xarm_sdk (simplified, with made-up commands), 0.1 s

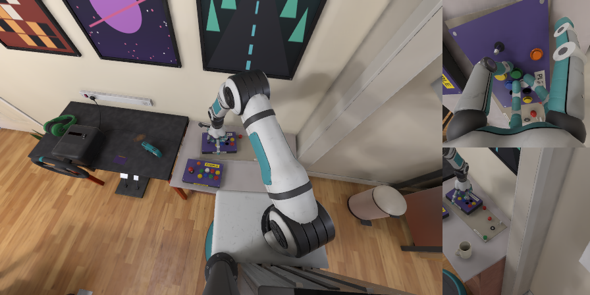R 567 247 60, 0 0 -100, 43 -90 0, 29, tips 0 -23 146, 92 -30 144, 14 18 146, -13 18 146, -90 -29 144. Camera 9 193 970, 48 3 -87, 6 -100 0
arm.set_servo_cartesian([567.4, 247.1, 60.0, -179.9, 0.0, 25.3])
arm.set_gripper_position(156)
arm.move_thumb(0.0, -22.6, 146.5)
arm.move_index(92.0, -30.2, 144.2)
arm.move_middle(13.6, 18.1, 146.2)
arm.move_ring(-12.7, 18.2, 145.9)
arm.move_little(-90.2, -29.3, 144.4)

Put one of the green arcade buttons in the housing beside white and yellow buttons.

arm.set_servo_cartesian([567.3, 246.7, 63.2, -179.9, 0.0, 25.3])
arm.set_gripper_position(92)
arm.move_thumb(0.0, -14.9, 146.5)
arm.move_index(112.6, -37.0, 129.4)
arm.move_middle(9.6, 13.1, 146.2)
arm.move_ring(-8.7, 11.6, 146.0)
arm.move_little(-112.6, -37.1, 128.7)
